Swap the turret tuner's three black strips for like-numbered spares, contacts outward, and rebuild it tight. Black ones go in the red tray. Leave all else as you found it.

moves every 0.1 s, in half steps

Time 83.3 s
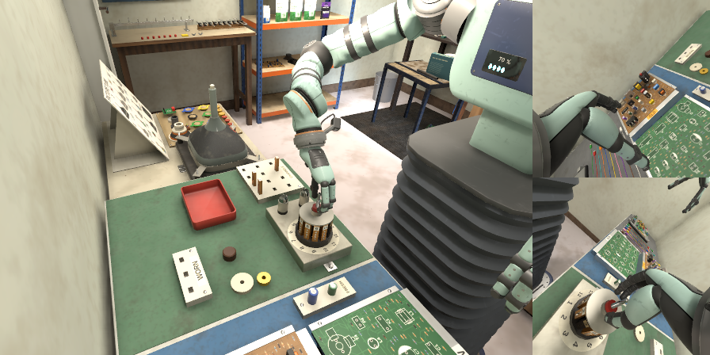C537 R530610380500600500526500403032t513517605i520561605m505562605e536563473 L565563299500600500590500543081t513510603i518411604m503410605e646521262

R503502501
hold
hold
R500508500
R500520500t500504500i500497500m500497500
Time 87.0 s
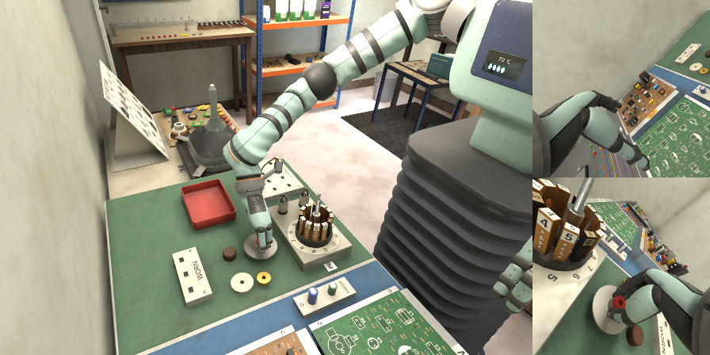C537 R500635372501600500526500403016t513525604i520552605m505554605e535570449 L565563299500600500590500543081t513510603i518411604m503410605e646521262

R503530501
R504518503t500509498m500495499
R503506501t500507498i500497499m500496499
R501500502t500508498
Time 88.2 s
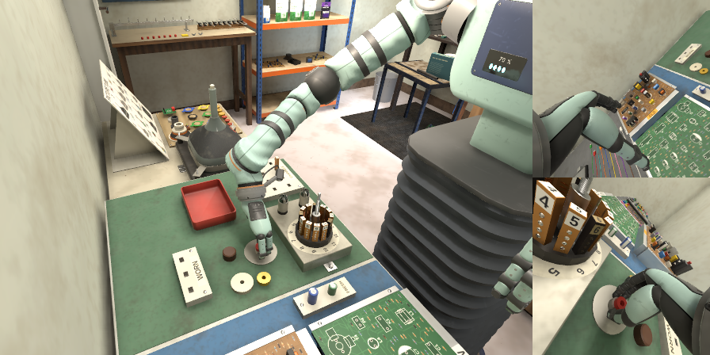C537 R500638372500600500523500403019t512523604i520553605m505555605e536572447 L565563299500600500590500543081t513510603i518411604m503410605e646521262

R502496504t500497500i500503500m500503500
R502490504t500494500i500508500m500506500
R502474504t501494500
R503460501t501497500
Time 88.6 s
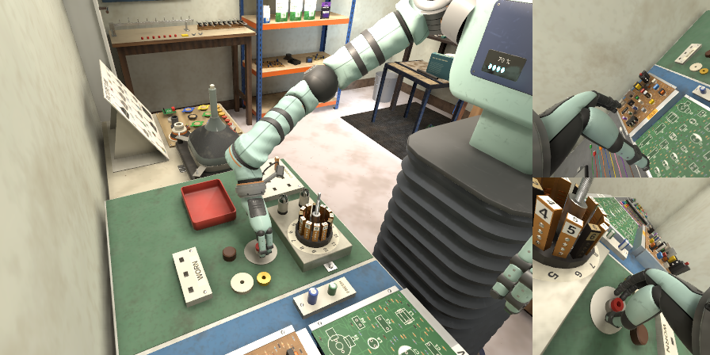C537 R500635372500600500523500403030t512517605i520560605m505561605e536571449 L565563299500600500590500543081t513510603i518411604m503410605e646521262

R503454501
R501458502
R501474502
hold
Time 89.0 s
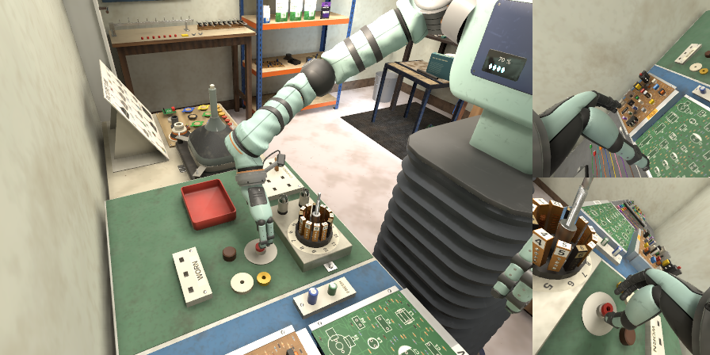C537 R500628372500600500523500403031t513517604i520561605m505561605e534568452 L565563299500600500590500543081t513510603i518411604m503410605e646521262

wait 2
Ri500501500m500499500
Rt500494501i499508501m499492495
Rt500484501i496518501m499479481
Rt500477499i495523499m500479468
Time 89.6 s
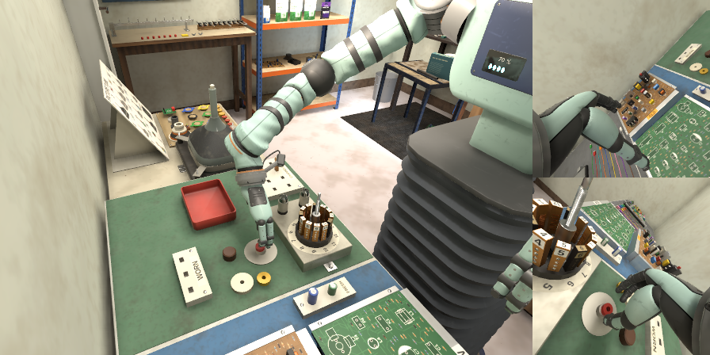C537 R500628372500600500523500403037t512511605i519570607m505551598e534568452 L565563299500600500590500543081t513510603i518411604m503410605e646521262

Rt500478498i494519497m499486466
Rm500496480
Rm501498492
Rm501499495
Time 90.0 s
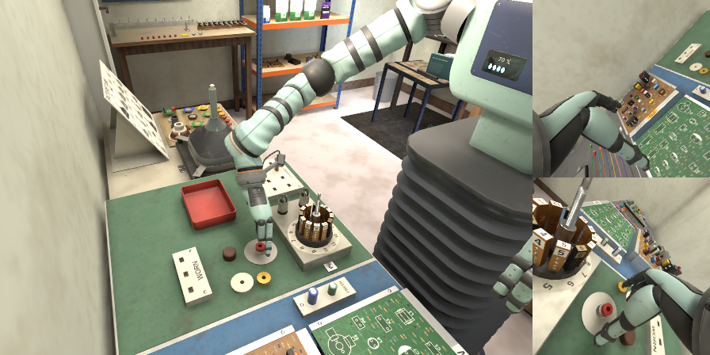C537 R500628372500600500523500403060t512490603i513589604m505537566e534568452 L565563299500600500590500543081t513510603i518411604m503410605e646521262

hold
hold
hold
hold
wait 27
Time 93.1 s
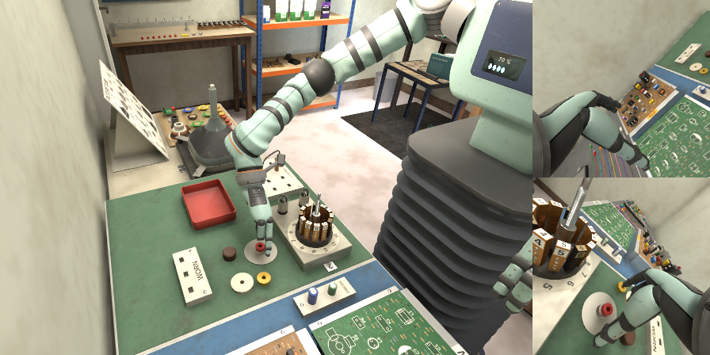C537 R500628372500600500523500403061t512489603i513589604m505536562e534568452 L565563299500600500590500543081t513510603i518411604m503410605e646521262

R501472502t500508501i499491501
R501446502t500514501i499486501
R505424504t500515501i500485501
R511410508497502499500t500513500i500487500
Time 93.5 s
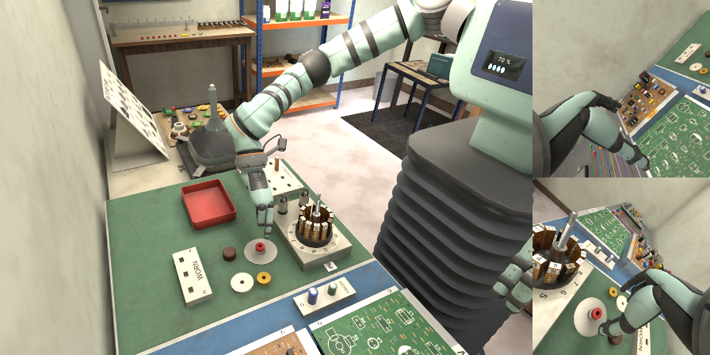C537 R500616373500600499523500403039t513503604i513574605m505536562e531564455 L565563299500600500590500543081t513510603i518411604m503410605e646521262

R526404516494508496500t500513500i500487500
R546410528489514497500t500513500i500488500
R567428540483520497500t500512500i500488500
R585450547479526498500t500509500i500490500
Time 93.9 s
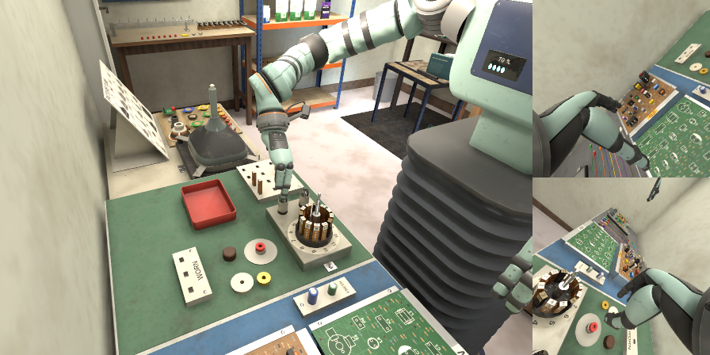C537 R511599379500599490511490401017t513518605i512559605m505536562e532558471 L565563299500600500590500543081t513510603i518411604m503410605e646521262

R594474551478528496500t500508500i500495500
R593496549478528496500t500503500i500496500
R573522537481520498500t500504500i500498500
R549544525488512499500t501503499i501495499
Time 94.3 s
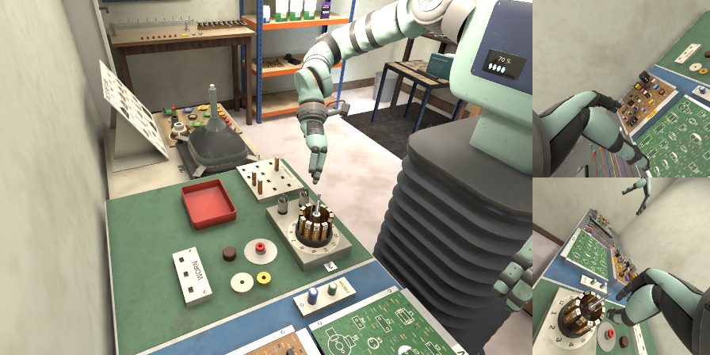C537 R528600387498597476493475403009t513524605i513554605m505536562e546561490 L565563299500600500590500543081t513510603i518411604m503410605e646521262

R524556512495506498500t500501500i500499500
R508556503497502499500t500501500e530536498
R503544501
R501532502i500501500
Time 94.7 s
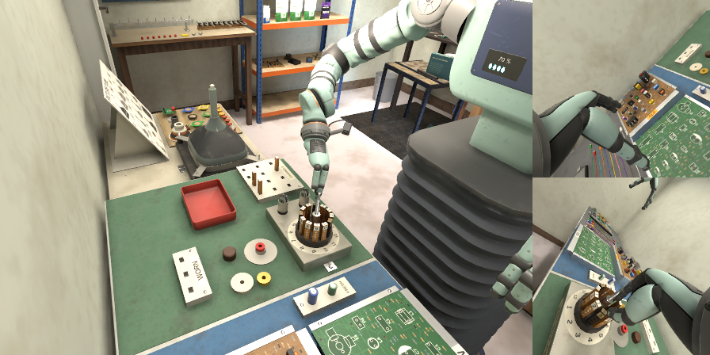C537 R530611388498596474491474404007t513525604i513553605m505536562e553568491 L565563299500600500590500543081t513510603i518411604m503410605e645521262

R501518502
R503506501
R503502501
hold
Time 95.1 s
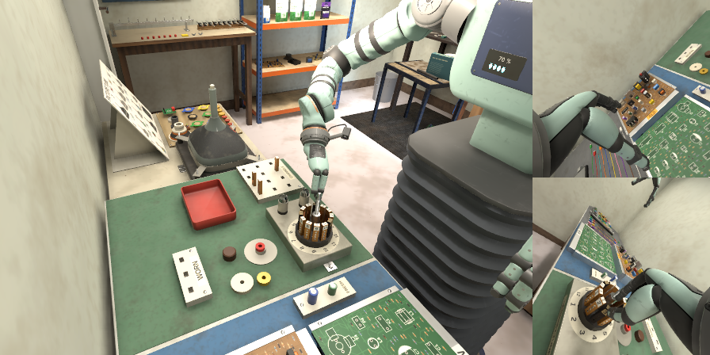C537 R530613388498596474491474404007t513525604i513553605m505536562e554570491 L565563299500600500590500543081t513510603i518411604m503410605e645521262

hold
hold
R501508502
R501518502
R502520499
